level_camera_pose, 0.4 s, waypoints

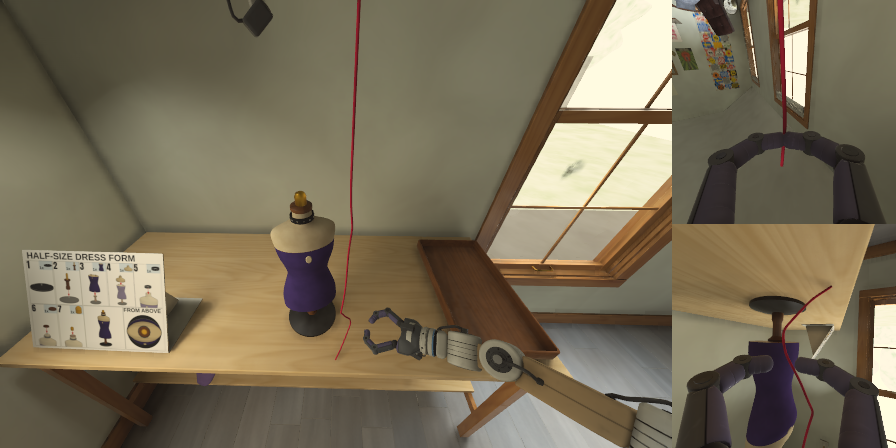R 84 589 341, -84 34 43, -46 1 -89, 22, tips 0 -19 130, 0 19 130. L 26 -127 338, 91 -14 40, -40 0 92, 0, tips 0 6 130, 0 -6 131. Base. Camera 704, 0 58 81, 100 0 0
R521647335416534543454501411022t500500500i500500500 L507468335591486540460500592000t500500500i500500500 B500500500

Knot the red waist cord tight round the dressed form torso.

R510651341416534542456499410022t500500499 L506468334591486539460500592000t500481484i500528475
